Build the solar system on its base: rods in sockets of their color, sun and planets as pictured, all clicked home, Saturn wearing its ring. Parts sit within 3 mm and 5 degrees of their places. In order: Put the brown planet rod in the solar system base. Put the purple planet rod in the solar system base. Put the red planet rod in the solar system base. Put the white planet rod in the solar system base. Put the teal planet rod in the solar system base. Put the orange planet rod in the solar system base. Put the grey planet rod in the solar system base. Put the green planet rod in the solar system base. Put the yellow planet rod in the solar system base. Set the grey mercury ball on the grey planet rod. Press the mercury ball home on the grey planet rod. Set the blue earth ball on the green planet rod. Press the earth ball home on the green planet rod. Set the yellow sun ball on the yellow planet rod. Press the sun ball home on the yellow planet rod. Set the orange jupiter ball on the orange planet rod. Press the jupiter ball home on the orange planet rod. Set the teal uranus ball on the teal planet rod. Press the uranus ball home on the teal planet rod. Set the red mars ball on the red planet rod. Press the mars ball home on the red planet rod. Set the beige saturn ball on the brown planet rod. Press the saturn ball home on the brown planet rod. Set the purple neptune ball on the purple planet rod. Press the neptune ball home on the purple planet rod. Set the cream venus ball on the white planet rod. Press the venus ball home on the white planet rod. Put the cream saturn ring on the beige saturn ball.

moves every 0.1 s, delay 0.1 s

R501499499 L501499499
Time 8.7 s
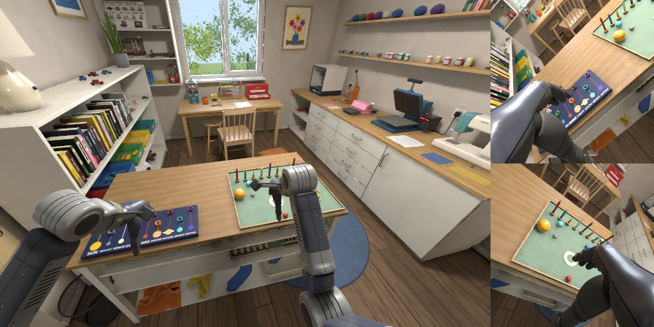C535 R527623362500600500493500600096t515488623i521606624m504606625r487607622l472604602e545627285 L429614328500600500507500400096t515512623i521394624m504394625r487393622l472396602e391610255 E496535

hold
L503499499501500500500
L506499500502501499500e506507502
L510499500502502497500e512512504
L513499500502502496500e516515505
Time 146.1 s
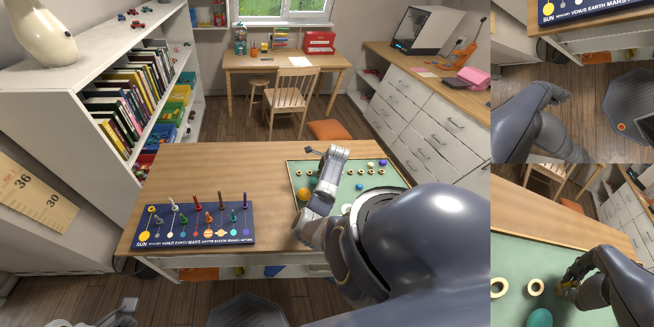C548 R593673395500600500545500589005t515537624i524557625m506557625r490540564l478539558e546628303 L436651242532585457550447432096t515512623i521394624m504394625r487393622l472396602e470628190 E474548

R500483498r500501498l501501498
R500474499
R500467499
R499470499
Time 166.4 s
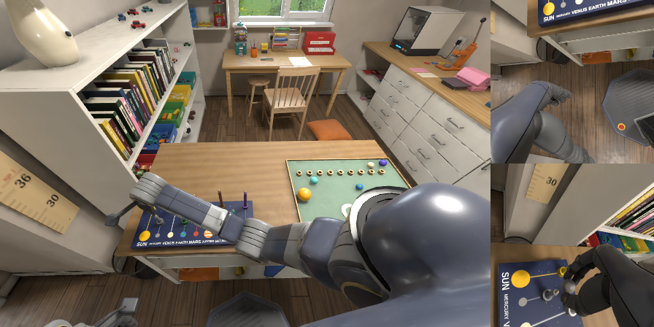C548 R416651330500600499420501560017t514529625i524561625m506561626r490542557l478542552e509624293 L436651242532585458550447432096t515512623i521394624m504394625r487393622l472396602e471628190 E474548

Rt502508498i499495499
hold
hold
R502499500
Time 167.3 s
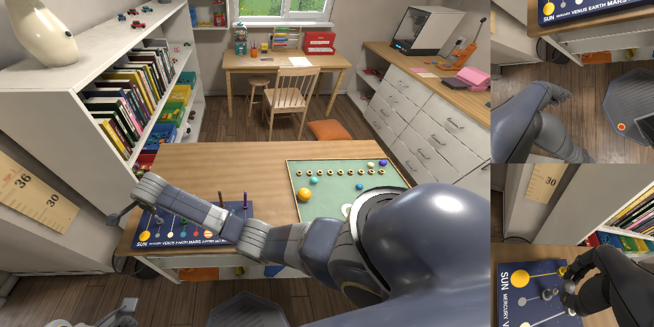C548 R416651330500600500420500560017t515529625i524561626m506561626r490542557l478542552e509624293 L436651242532585458550447432096t515512623i521394624m504394625r487393622l472396602e471628190 E474548

R502516499
R501516500
R501514499
R501510499
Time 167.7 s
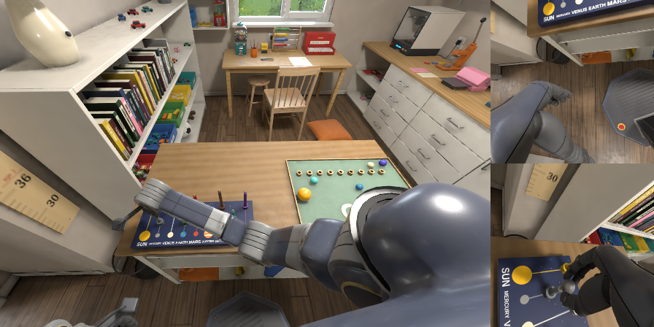C548 R417658330500600500420500560017t515529625i524561626m506561626r490542557l478542552e511626292 L436651242532585458550447432096t515512623i521394624m504394625r487393622l472396602e471628190 E474548

R501505499
hold
hold
Rt500506499i499496499m500497499
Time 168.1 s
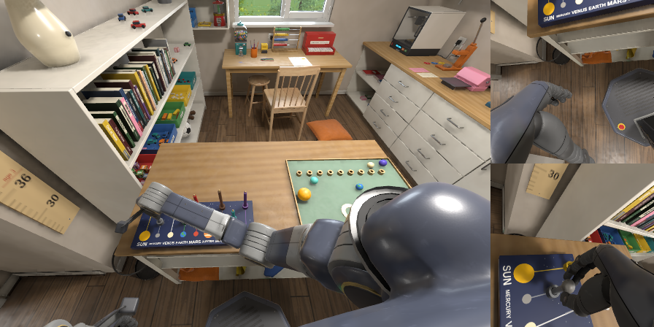C548 R417660330500600500420500560017t515529625i524561626m506561625r490542557l478542552e511626291 L436651242532585458550447432096t515512623i521394624m504394625r487393622l472396602e471628190 E474548

Rt500502500i500499500m500499500
Rt500499500i500501500m500501500
Rt500498500i500502500m500502500
Rt500497500i500503500m500503500
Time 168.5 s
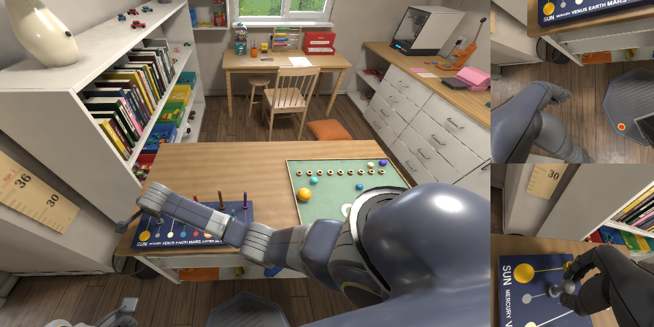C548 R417660330500600500420500560020t515527625i524563626m506562626r490542557l478542552e511626291 L436651242532585458550447432096t515512623i521394624m504394625r487393622l472396602e471628190 E474548

Rm500503500
Rt500500499i500503500m500503500r500499502l500499501
Rt500502500r500498503l500500503
R501498500t500502500r501498504l501498505
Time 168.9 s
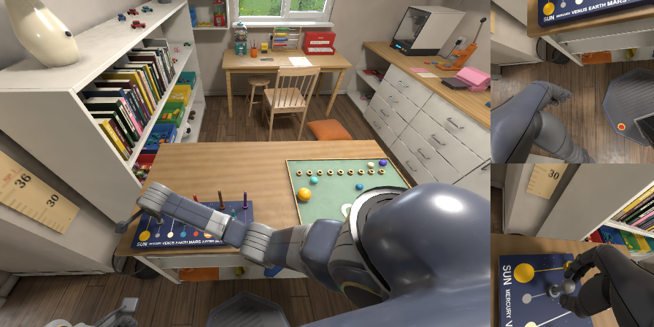C548 R417660330500600500420500560024t515526624i524566626m506565626r490541559l478541553e511626291 L436651242532585458550447432096t515512623i521394624m504394625r487393622l472396602e471628190 E474548

R501494500i500500499r501498504l500500503
R502490500
R503489499r500500502l500500502
R503490499r499501503l501499503
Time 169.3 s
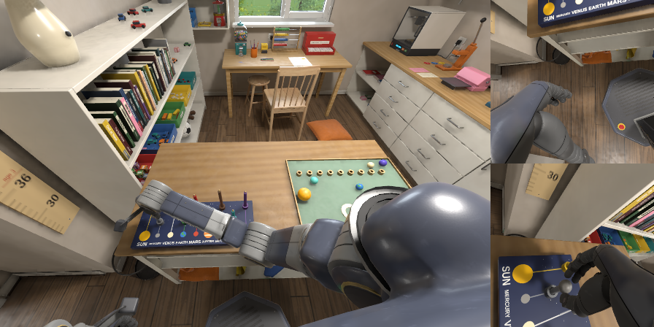C548 R417657330500600500420500560023t515527625i524566625m506566626r491539563l478541557e511626292 L436651242532585458550447432096t515512623i521394624m504394625r487393622l472396602e471628190 E474548

R502494500
Rr500500502
Rr500500501
Rt500506500i500497501m500495500
R501499499i500491501m500494500
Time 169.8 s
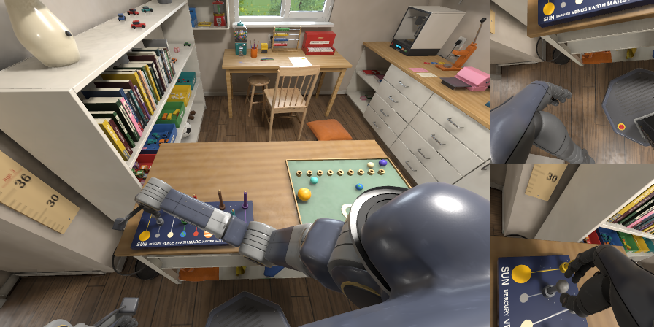C548 R418656330500600500420500560023t515528625i524566625m506565626r490540566l479540559e511625292 L436651242532585458550447432096t515512623i521394624m504394625r487393622l472396602e471628190 E474548

Rt500506499i500495500m500494499
Ri499496499m500497499
Rt501511497i499495498m500495498r500500499l500500499
Rt500502500i500497500m500498500r500501500l500499500
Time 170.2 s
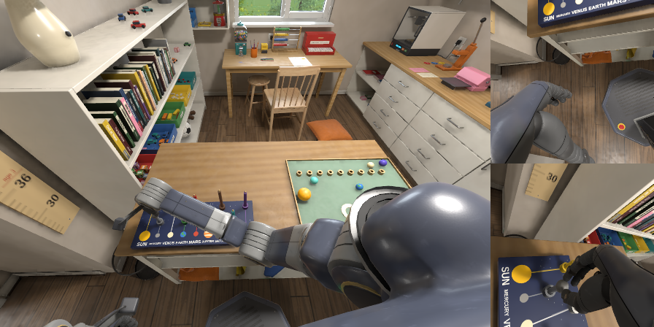C548 R418656330500600500420500560009t515535624i524559625m506559625r490540566l479540559e511625292 L436651242532585458550447432096t515512623i521394624m504394625r487393622l472396602e471628190 E474548

Rt501509497i499495498m500496498r500500499l500500499
Rt502521491i498489496m499489495r500500497l500500498
Rt500502500i500499500m500499500r500499500l501500500
R501502500t501509497i499495499m500496499r500500499l501500499
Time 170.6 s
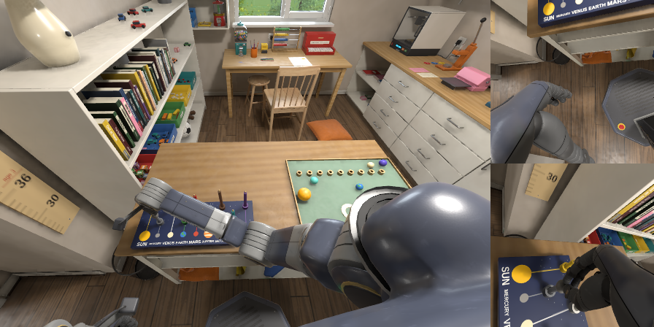C548 R418656330500600500420500560000t516546621i523554624m506552622r490540564l478539558e511625292 L436651242532585458550447432096t515512623i521394624m504394625r487393622l472396602e471628190 E474548

R501506500t499491503i500504501m501505503r500500502l500500502
R501508499i500503501
R502512499500500500500t499491503
R502513499t500494502i501501501
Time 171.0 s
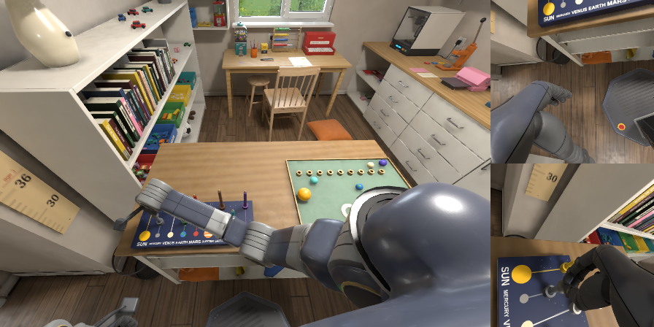C548 R417657330499600501420499560002t515539623i523556625m506555624r490540566l478539560e511626292 L436651242532585458550447432096t515512623i521394624m504394625r487393622l472396602e470628190 E474548

R503516498
R504518498
R504519498
R503520498t502496502
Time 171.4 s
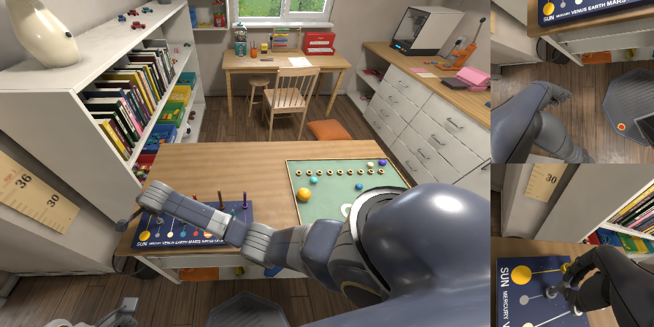C548 R416658331498600501420497560006t513537624i524559626m506557625r490540566l478539560e511626292 L436651243531585458550447432096t515512623i521394624m504394625r487393622l472396602e470628190 E474548

R503519498t503493502i499502500m500504500
R503510498t503492502
R502500498t504494501i499502499m500504500
R502494498t503495499i499501498m500506501
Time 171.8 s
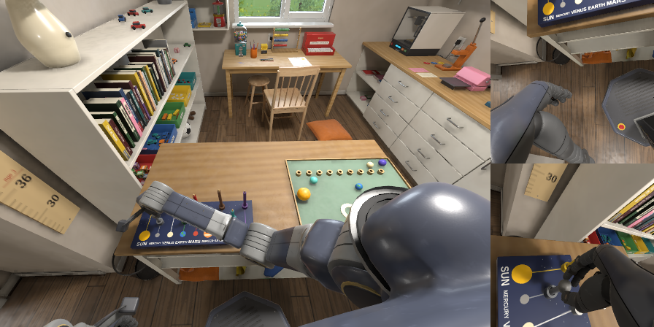C548 R416659331499600501420499560016t515530626i524562627m506559624r490540566l478539560e511626292 L435651243532585458550447432096t515512623i521394624m504394625r487393622l472396602e470628191 E474548

R502492498t500500499m500506501
R502493499t499499499i500504499m500505500
Rt498501499i500503500m500502500
Ri500502501
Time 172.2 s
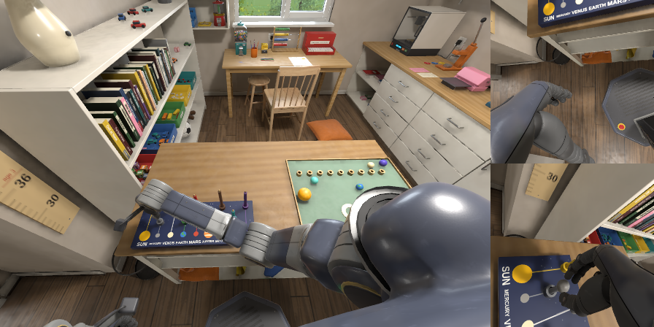C548 R418656330500600501420499560022t516528625i523565625m506566625r490540566l478539560e511626291 L436651242532585458550447432096t515512623i521394624m504394625r487393622l472396602e471628190 E474548

R500501500
R500505499
R501509498
R501510498
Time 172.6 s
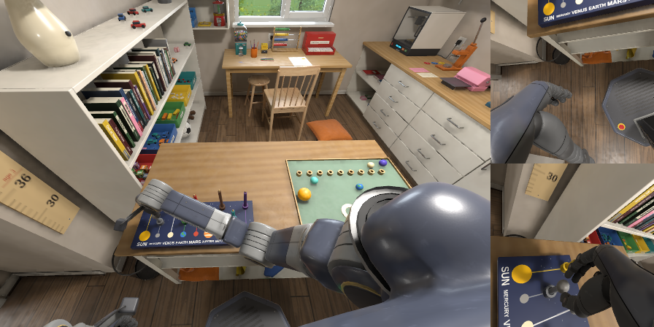C548 R417658330500600500420500560023t515528624i523566626m506566625r490540566l478539560e512626291 L436651242532585458550447432096t515512623i521394624m504394625r487393622l472396602e471628190 E474548

R500508499
hold
R501501500
Rt500504500i500495500m500496500
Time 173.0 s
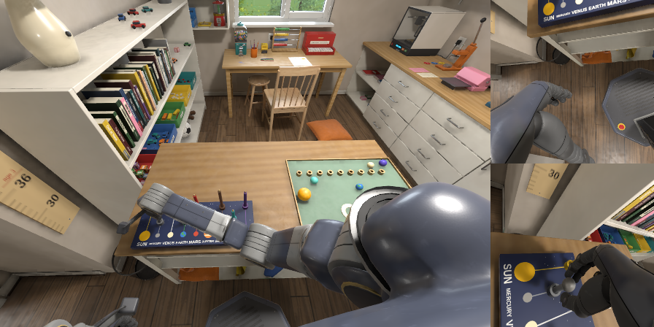C548 R417661330500600500420500560023t515528624i523566626m506566625r490540566l478539560e512626291 L436651242532585458550447432096t515512623i521394624m504394625r487393622l472396602e471628190 E474548

Ri500494500m500495500
R501499499t500504500i500499500m500495500
Rt501507498i499495498m500498499l501500499
Rt502523491i498487495m499491495r500501498l501500498
Rt503526489i498485494m499489494r500500497l501500497
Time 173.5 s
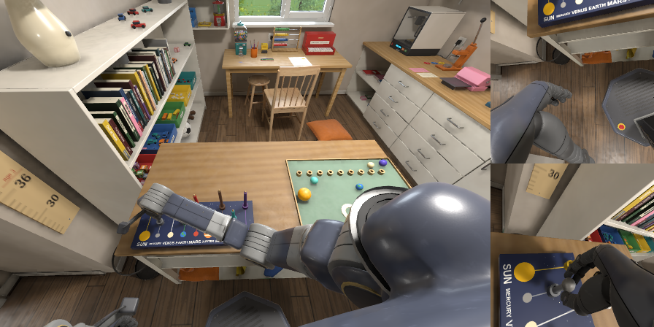C548 R417661330500600500420500560017t515531624i524564626m506562625r490540566l479539559e512626291 L436651242532585458550447432096t515512623i521394624m504394625r487393622l472396602e471628190 E474548

Rt503524491m499490495r500500497
R501497500t503525490i498485495m500490495r500500497l501500497
R501495500t504526489i498484494m500489495r500500497
Ri497484495m500490496r500500497l500500498
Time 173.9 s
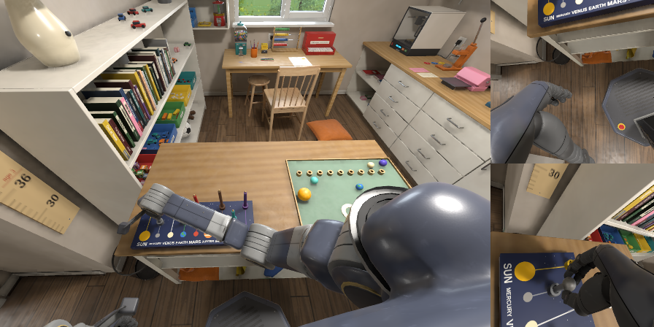C548 R418662330500600500420500560014t515533623i525564625m506561624r490540561l479539555e512626291 L436651242532585458550447432096t515512623i521394624m504394625r487393622l472396602e471628190 E474548

Rt504528488i497483494m500488495r500500497l500500498
Rt504530486i496481493m499487494l500500498
Rt504532485i497480492m499486493r500501497l500501498
Rt503524490i497485495m499490495r500501499
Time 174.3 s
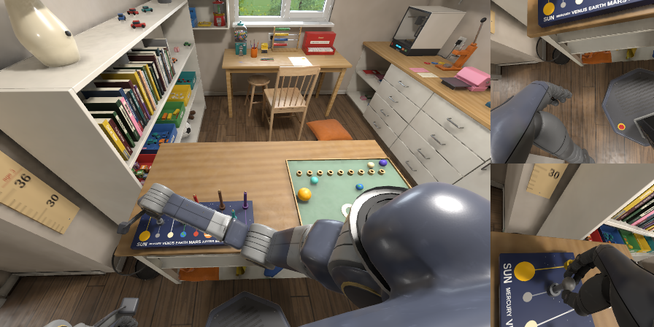C548 R418661329500600500420500560014t515533623i524564625m505560624r490540558l479540553e512626291 L436651242532585458550447432096t515512623i521394624m504394625r487393622l472396602e471628190 E474548

Rt501508498i499495499m501497499r500500501l500500501
R500496499t500499500i500501500m501502501
R500496499t500498500i500502500m501503501
Rt500497500i500503500m501504500
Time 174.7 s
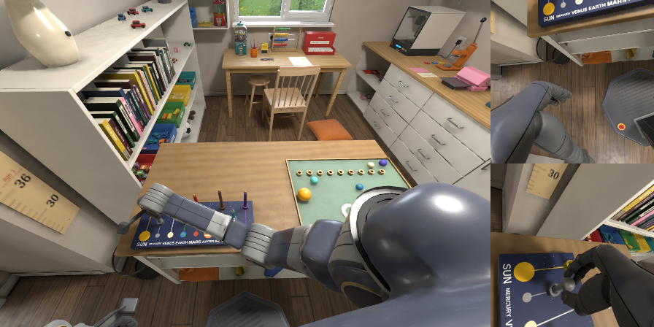C548 R417660330499600501420499560019t515530624i525565626m506562625r491540559l479540554e512626291 L436651242532585458550447432096t515512623i521394624m504394625r487393622l472396602e471628189 E474548

Rt500497500i500504500m500505500
Rt500491500i500507500m500508500r500500502l500500502
Rt500492500m500507500r500500504
Rt500495500m500505500
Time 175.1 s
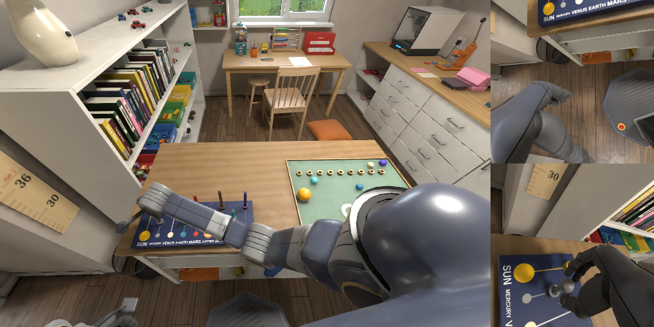C548 R417660330500600501420499560033t515523624i525572626m506570625r491540561l478540555e512626291 L436651242532585458550447432096t515512623i521394624m504394625r487393622l472396602e471628190 E474548

Ri499501499r499501503l500500502
R502498499r500500502
R501491499i499500500r500500502l500500502
R502481500r500500502l500500502
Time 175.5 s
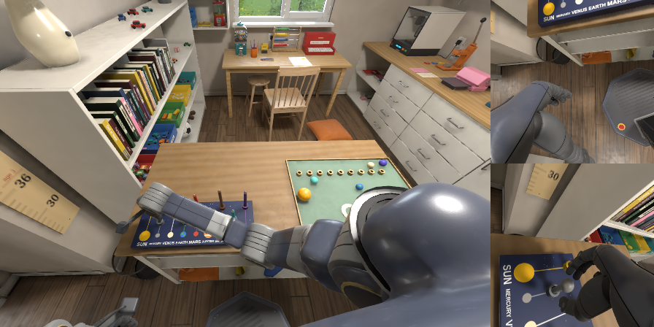C548 R417659330500600500420500560036t515521624i524573625m506572625r490540565l478540557e511626291 L436651242532585458550447432096t515512623i521394624m504394625r487393622l472396602e471628190 E474548

R504466500500501500500
R509455501500503500500
R517452503500505500500
R525455504500506500500t500495500i500504500m500505500l501499501
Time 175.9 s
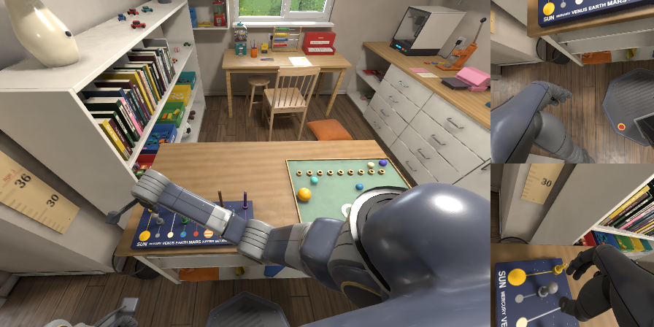C548 R421641330500600501423499563036t515522624i523573626m506572625r490540566l478540559e510624293 L436651242532585458550447432096t515512623i521394624m504394625r487393622l472396602e471628190 E474548

R536464506500509500500
R545475508500512500500
R550487510499514500500
R553497510499514499500i500501500
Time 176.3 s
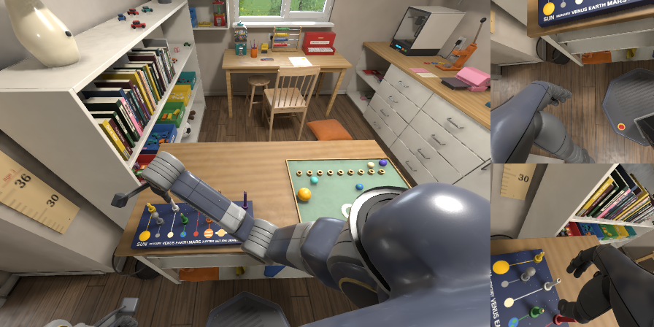C548 R439629334499600501435499576045t515517624i523577626m506577625r490540566l479539560e515627293 L436651242532585458550447432096t515512623i521394624m504394625r487393622l472396602e471628190 E474548

R553505510500514499500
R553509510500514499500
R553511510500514499500
R552511510500514500500
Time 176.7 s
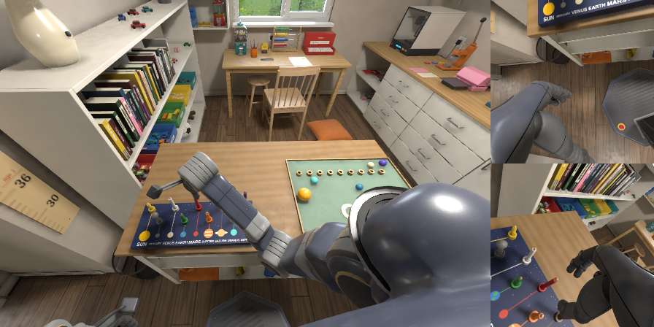C548 R463633339499600501452499588046t515517624i523577626m506577625r490540566l479539560e526633286 L436651242532585458550447432096t515512623i521394624m504394625r487393622l472396602e470628190 E474548

R551511510500514500500
R551511510500514499500
R551511509500514499500
R551511509500514500500
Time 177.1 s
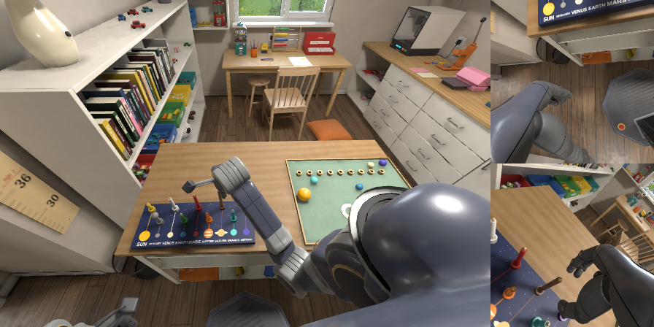C548 R485638343499600501473499596046t515517624i523577626m506577625r490540566l479539560e536637276 L436651242532585458550447432096t515512623i521394624m504394625r487393622l472396602e470628190 E474548

R551511510500514500500
R552511509500514499500
R551511509500514499500
R551511509500514500500
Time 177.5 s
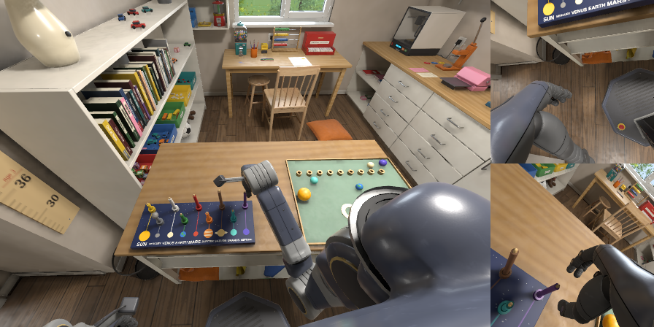C548 R508643348500600501494499600046t515517624i523577626m506577625r490540566l479539560e542638267 L436651243532585458550447432096t515512623i521394624m504394625r487393622l472396602e470628190 E474548

R551510510500514500500
R551510510500514500500
R551511509500514500500
R551511509500514499500
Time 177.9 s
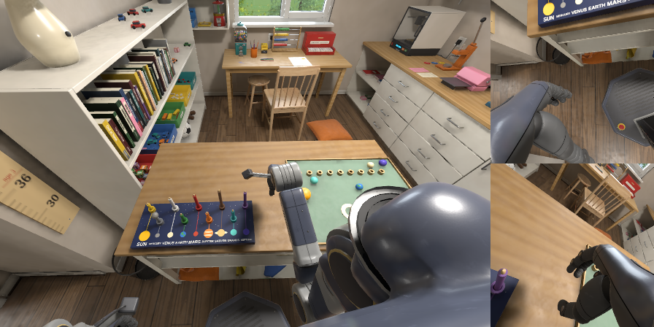C548 R531648353499600500516500599046t515517624i523577626m506577625r490540566l479539560e543638262 L436651243532585458550447432096t515512623i521394624m504394625r487393622l472396602e470628190 E474548

R551510510500514499500
R551510510500514500500
R551511509500514500500
R551511509501514499500
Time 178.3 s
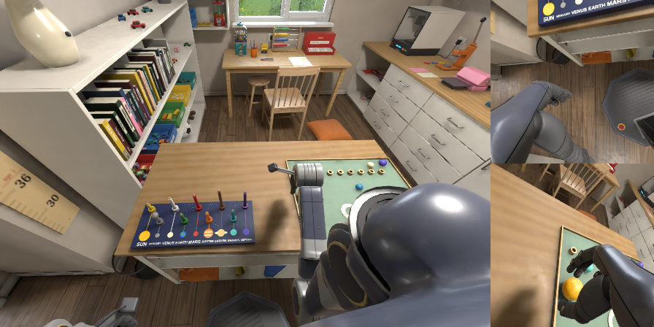C548 R554653357499600500537501593046t515517624i523577626m506577625r490540566l479539560e541638264 L436651243532585458550447432096t515512623i521394624m504394625r487393622l472396602e470628190 E474548

R551510509501514499500
R550510509500514500500
R550510510500514500500
R551510510500514499500
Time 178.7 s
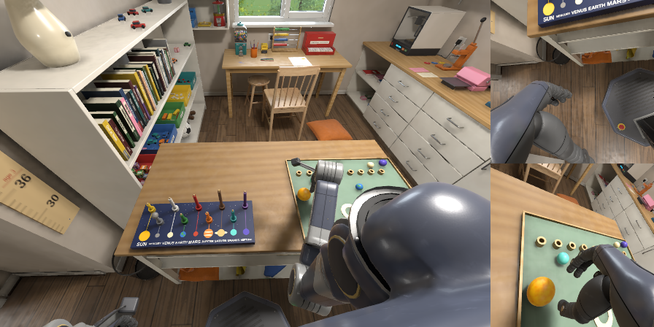C548 R577658362499600500556501583046t515517624i523577626m506577625r490540566l479539560e540637273 L436651243532585458550447432096t515512623i521394624m504394625r487393622l472396602e470628190 E474548

R551510509500514499500
R551510509501514499500
R550510509501514499500
R550510509500514499500
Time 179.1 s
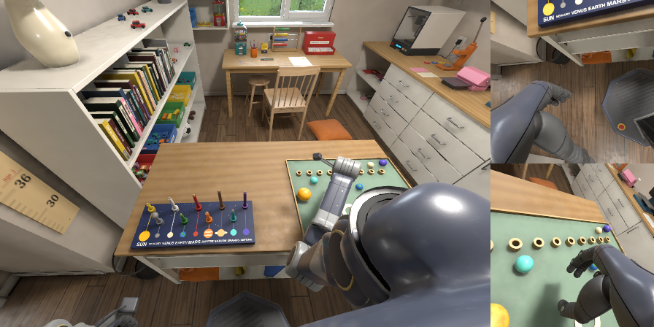C548 R600663367499600500573500569046t515517624i523577626m506577625r490540566l479539560e542635285 L436651242532585458550447432096t515512623i521394624m504394625r487393622l472396602e470628190 E474548

R551510510500514499500
R551510510501514500500
R549510509501514500500
R546509509500513499500
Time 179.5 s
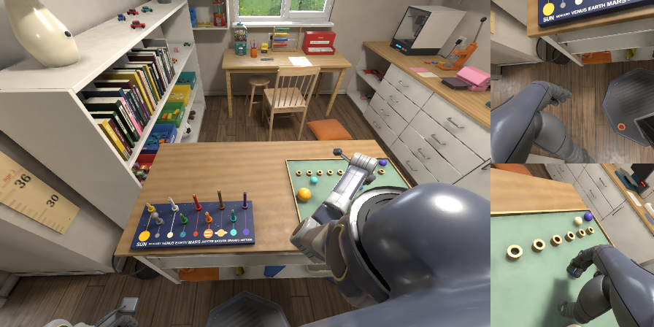C548 R622668371498600500586501551046t515517624i523577626m506577625r490540566l479539560e549629300 L436651242532585458550447432096t515512623i521394624m504394625r487393622l472396602e470628190 E474548

R536506507500510499500
R523502504501507499500
R510500501
R502499499500501499500
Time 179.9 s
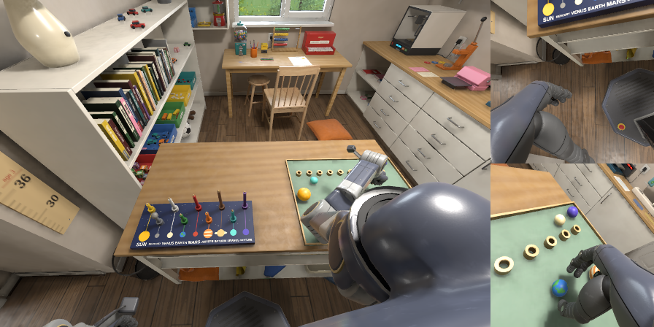C548 R634670373499600501591501542046t515517624i523577626m506577625r490540566l479539560e554624307 L435651242531585457550447432096t515512623i521394624m504394625r487393622l472396602e470628190 E474548

hold
hold
hold
hold
R498499499
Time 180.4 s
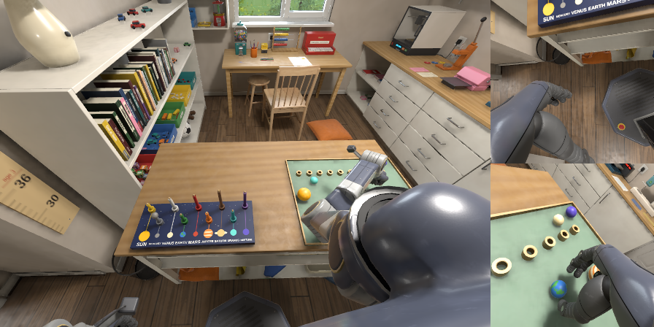C548 R634670374499600500591500542046t515517624i523577626m506577625r490540566l479539560e555624307 L436651242531585457550447432096t515512623i521394624m504394625r487393622l472396602e470628190 E474548

hold
R499498498
hold
hold
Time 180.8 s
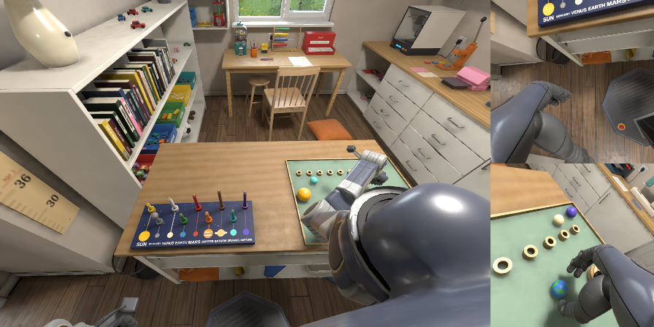C548 R633670374499600500591500542046t515517624i523577626m506577625r490540566l479539560e554624307 L436651242531585457550447432096t515512623i521394624m504394625r487393622l472396602e470628190 E474548

hold
R499504499
R498508499
R499511499500500499500
R499513500
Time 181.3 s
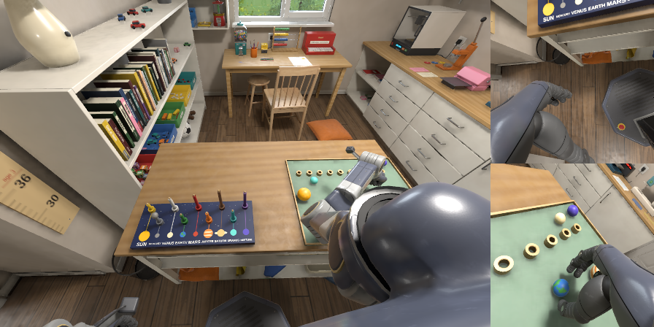C548 R633673374500600500591500542046t515517624i523577626m506577625r490540566l479539560e554625306 L436651242531585457550447432096t515512623i521394624m504394625r487393622l472396602e470628190 E474548

R499512499
R500508499
R500504499
hold
